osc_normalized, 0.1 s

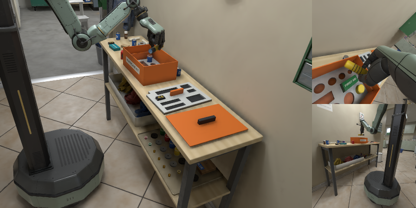R 607 -169 990, 8 -1 -100, 53 -84 5, 11, tips 20 36 148, 21 77 150, 8 54 76, -14 51 68. Base. Camera -27 -1326 1471, 41 72 -55, 89 -46 6

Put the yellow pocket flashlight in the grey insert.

[-0.015, -0.143, -0.020, 0.007, -0.001, -0.110, 1.00, 0.000, 0.000, 0.000, 0.000, 0.000, 0.000, 0.000, 0.000, 0.000, 0.000, 0.000, 0.000, 0.000, 0.000, 0.000]
